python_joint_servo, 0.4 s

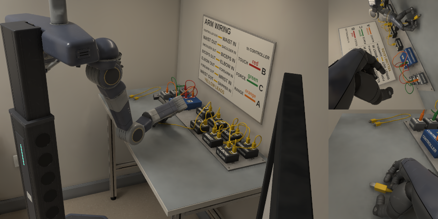R joints 1 25 -7 66 50 -81 -32, 479 -16 804, -39 38 -84, 70 72 0, 17, tips 17 23 106, 17 68 108, 6 43 74, -10 40 66, -21 39 60. L joints 95 48 -77 122 85 -61 -97, 457 242 1053, 85 1 -53, -1 100 0, 20, tips 15 -23 124, 15 -71 126, 6 -44 74, -10 -41 66, -21 -39 60. Torso joints 601. Base. Camera -548 -1207 1637, 61 66 -43, 74 -67 3
right.servo_j([0.020, 0.443, -0.126, 1.160, 0.871, -1.411, -0.563])
right.gripper.move(0.017)
right.move_thumb(0.017, 0.023, 0.106)
right.move_index(0.017, 0.068, 0.108)
right.move_middle(0.006, 0.043, 0.074)
right.move_ring(-0.010, 0.040, 0.066)
right.move_little(-0.021, 0.039, 0.060)
left.servo_j([1.651, 0.838, -1.340, 2.134, 1.491, -1.066, -1.691])
left.gripper.move(0.020)
left.move_thumb(0.015, -0.023, 0.124)
left.move_index(0.015, -0.071, 0.126)
left.move_middle(0.006, -0.044, 0.074)
left.move_ring(-0.010, -0.041, 0.066)
left.move_little(-0.021, -0.039, 0.060)
torso.move(0.601)
base.move(0.000, 0.000, 0.000)

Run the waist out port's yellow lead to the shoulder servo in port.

right.servo_j([0.019, 0.440, -0.126, 1.147, 0.873, -1.399, -0.575])
right.gripper.move(0.008)
right.move_thumb(0.018, 0.029, 0.106)
right.move_index(0.018, 0.060, 0.108)
right.move_little(-0.021, 0.039, 0.059)
left.move_index(0.015, -0.071, 0.125)
